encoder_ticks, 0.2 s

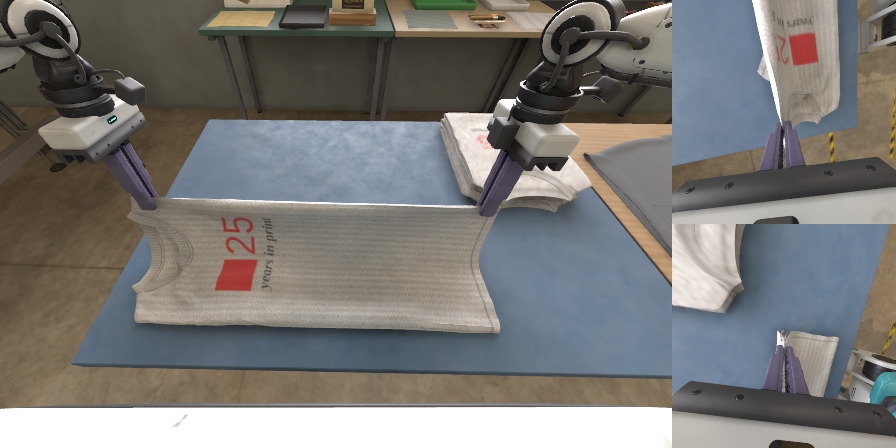R joints 109 49 -109 95 -73 90 -46, 454 -275 128, -14 -1 -99, -99 2 14, 5. L joints 109 54 -111 88 -74 92 -61, 468 346 129, -14 0 -99, -99 3 14, 5. Torso joints 324. Base. Head 0 53. Camera 144 0 485, 60 0 -80, 0 -100 0
3285,2607,803,3128,1216,3073,1523,5,3293,2664,780,3044,1202,3096,1356,5,324,0,0,2048,2047,2649

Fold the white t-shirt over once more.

3253,2575,800,3067,1215,3065,1493,7,3258,2628,778,2981,1205,3086,1327,6,324,0,0,2048,2048,2648
